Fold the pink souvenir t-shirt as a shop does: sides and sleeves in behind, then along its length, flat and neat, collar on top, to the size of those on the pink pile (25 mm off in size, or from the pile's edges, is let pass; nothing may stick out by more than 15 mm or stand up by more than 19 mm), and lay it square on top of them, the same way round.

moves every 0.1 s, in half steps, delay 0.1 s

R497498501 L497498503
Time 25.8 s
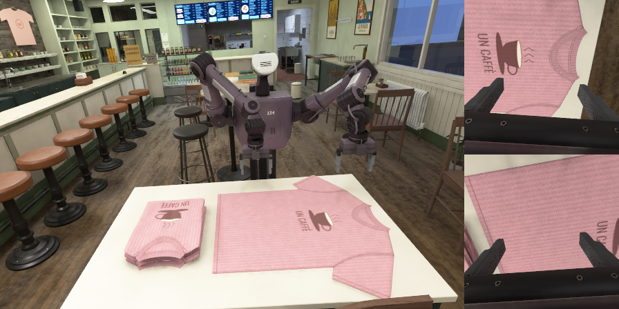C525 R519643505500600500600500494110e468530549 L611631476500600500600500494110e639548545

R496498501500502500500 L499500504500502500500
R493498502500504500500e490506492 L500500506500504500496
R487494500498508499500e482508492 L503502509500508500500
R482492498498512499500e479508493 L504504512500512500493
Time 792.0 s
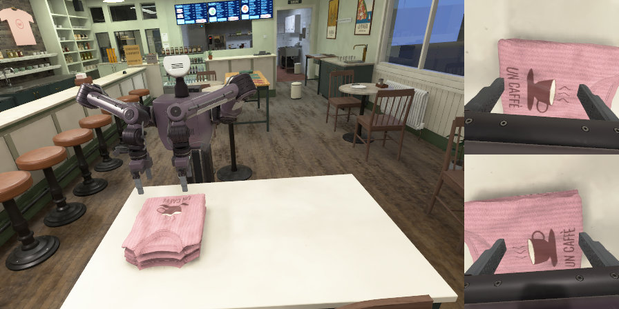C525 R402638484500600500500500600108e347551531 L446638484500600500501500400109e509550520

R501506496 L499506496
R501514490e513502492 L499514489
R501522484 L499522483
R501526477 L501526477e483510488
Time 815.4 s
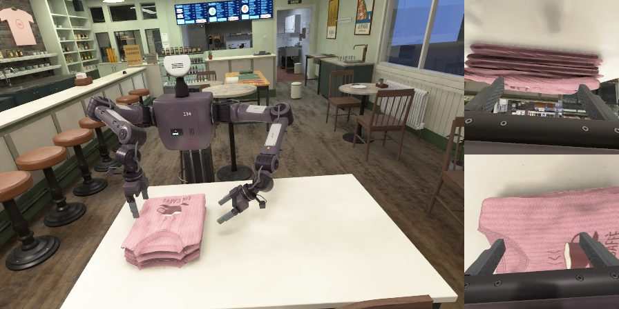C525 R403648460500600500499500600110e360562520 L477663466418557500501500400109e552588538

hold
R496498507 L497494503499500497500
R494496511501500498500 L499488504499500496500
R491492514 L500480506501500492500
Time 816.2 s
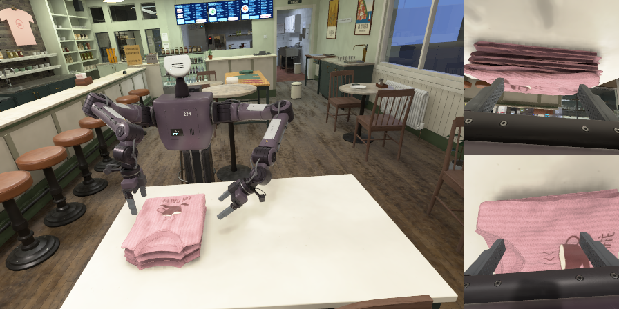C525 R401646464502600500499500600110e354559523 L478658467423564499501500400109e552584540

R476480534500500494500 L498456518501500479500e497482501
R475480536502500494500 L498458520501500477500
R475480536502500494500 L499462523501500477500
R478478535 L496462524499502479500
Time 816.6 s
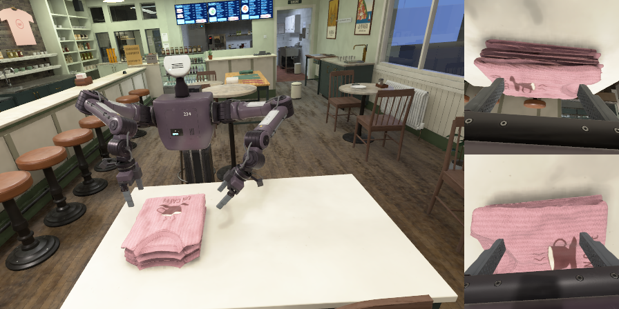C525 R396642471506600500499500600110e345557528 L478649470435576499501500400109e553579542

R475480536499500496500 L493464527499502477500
R475480536500500494500 L490464530501500477500
R475480536 L487466532501500477500
R476478534501500496500 L484466535501500477500
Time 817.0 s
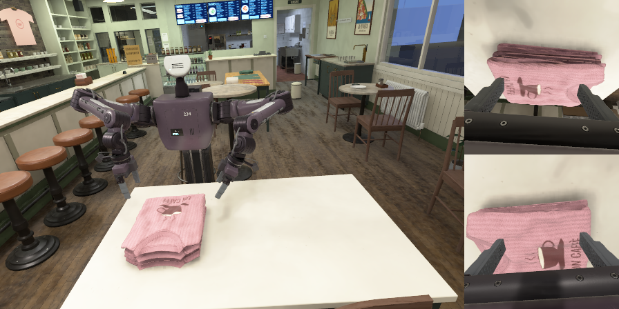C525 R391638478510600500499500600110e336556535 L477641476449586499501500400109e551573542

R478480535500500494500e472488535 L482468536501500477500
R478480535500500494500e474480540 L481470540501500479500
R477480537499500496500e475488536 L480470542499500479500e474456489
R479480533501500496500 L480474542501500479500e468456487
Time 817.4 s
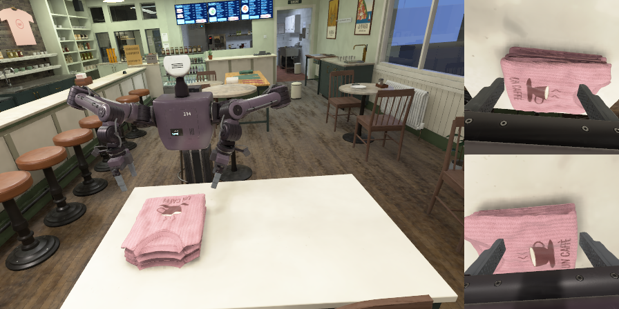C525 R386633485513599500499500600110e329554543 L473634483464593500501500400109e548567541

R480482529501500496500 L479478539500502481500e469464486
R484486524501500496500 L481484532501502484500e473470487
R487488521 L487488527500500487500e475468494
R491492514501500498500 L491490522501500492500
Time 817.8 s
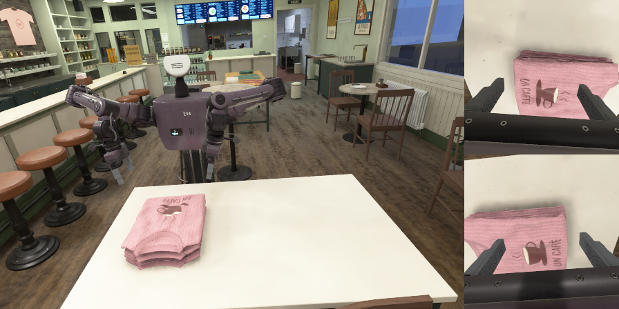C525 R382630492516599500499500600110e323554550 L469630491478598500501500400109e543558539

R494494511 L495494515502500494500
L497498508501500498500
R501498503
R501498503
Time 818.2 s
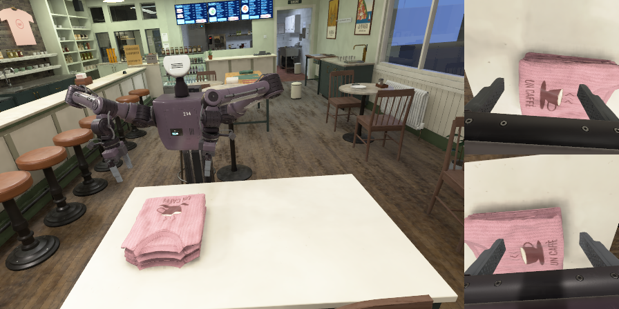C525 R380629494517598501499500600110e321555552 L467628494483599500501500400109e540555539

hold
hold
hold
hold
R502500501 L501500503
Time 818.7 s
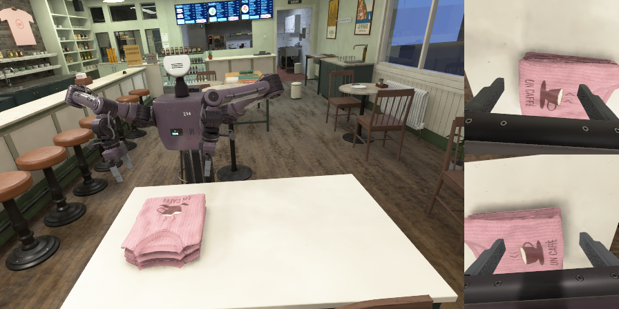C525 R380628494517599501499499600110e321554552 L467628494482598500501500400109e540555539

hold
hold
hold
hold
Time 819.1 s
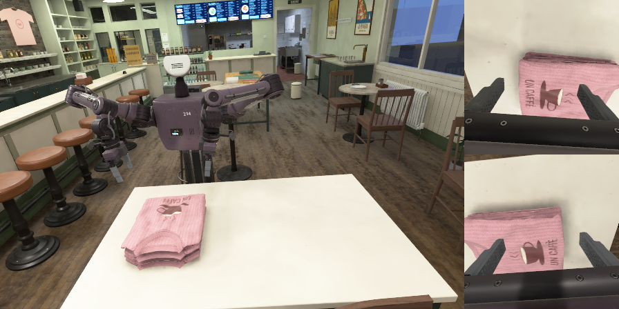C525 R380629493517599501499499600110e321554552 L468628494482598500501500400109e540555539

hold
hold
hold
hold
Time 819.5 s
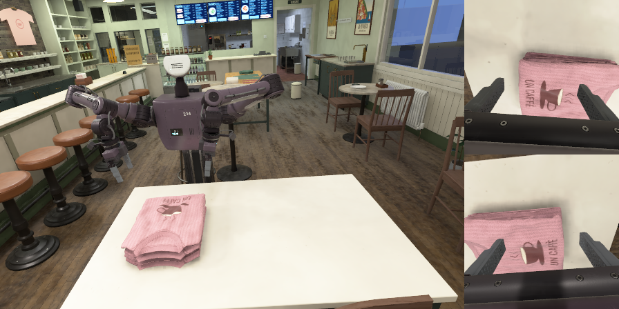C525 R380629493517599501499499600110e321554552 L468628494482598500501500400109e540555539

hold
hold
hold
hold
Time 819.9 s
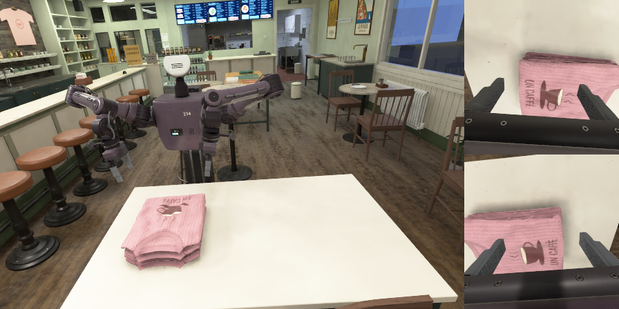C525 R380629493517599501499499600110e321554552 L468628494482598500501500400109e540555539

done
